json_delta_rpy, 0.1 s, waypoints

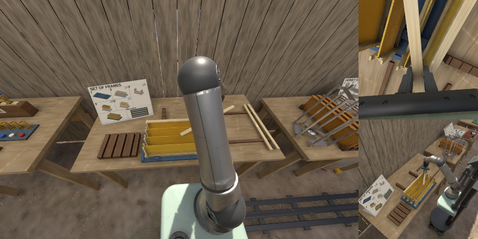R 499 -86 165, 0 0 -100, 88 48 1, 18. Base. Camera 9 145 762, 64 -4 -77, -6 -100 0

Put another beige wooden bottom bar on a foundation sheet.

{"arm": {"position": {"x": -8.6, "y": 56.0, "z": -0.2}, "rotation": {"roll": 0.0, "pitch": 0.1, "yaw": -7.6}, "grip": 0.00}, "base": {"forward": 0.0, "left": -0.1, "turn_left": 0.0}}
